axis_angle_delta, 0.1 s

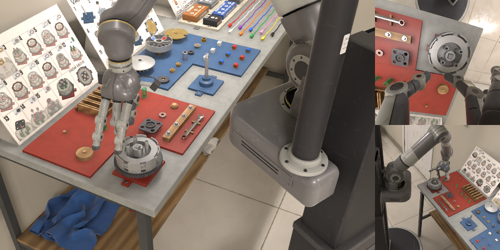R 436 287 126, -3 2 -100, -63 77 3, 31, tips 0 -28 176, 30 121 160, 0 26 178, -30 121 160. Base. Camera -438 689 862, 65 -45 -61, -57 -82 1

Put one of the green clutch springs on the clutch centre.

position: 4.9 0.1 -1.2; rotation: 0.06 0.00 1.00 8.0; gripper: 3.0; thumb: 0.0 0.0 0.0; index: 0.0 0.3 -0.3; middle: 0.0 0.0 0.0; ring: 0.0 0.4 -0.3
base: 0.0 0.0 0.0
